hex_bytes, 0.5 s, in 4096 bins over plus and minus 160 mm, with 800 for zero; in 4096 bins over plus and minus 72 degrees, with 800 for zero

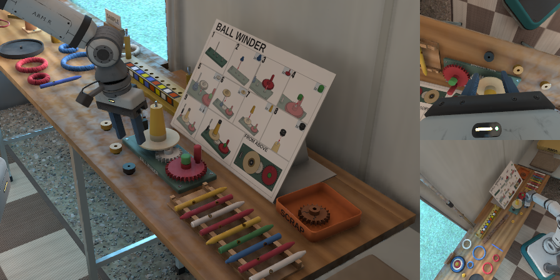R -183 656 1120, 15 99 6, -81 9 58, 51. Base. Camera 745, 0 51 86, 100 0 0

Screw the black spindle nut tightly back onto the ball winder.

91D7E09267458B763193A800800800
